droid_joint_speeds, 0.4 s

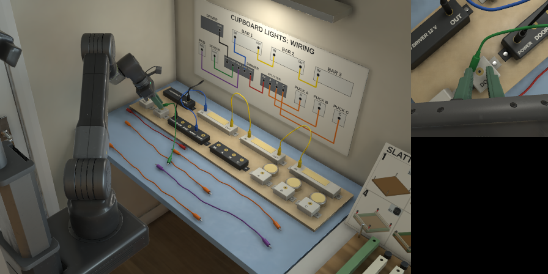R joints -45 67 59 -37 56 105, 653 366 63, 40 -31 -87, -61 -79 0, 21. Torso joints 503. Camera -469 -955 1233, 57 54 -61, 69 -72 1

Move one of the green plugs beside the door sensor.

[0.00, 0.00, -0.01, 0.03, 0.00, -0.02, 1.00, 0.000]
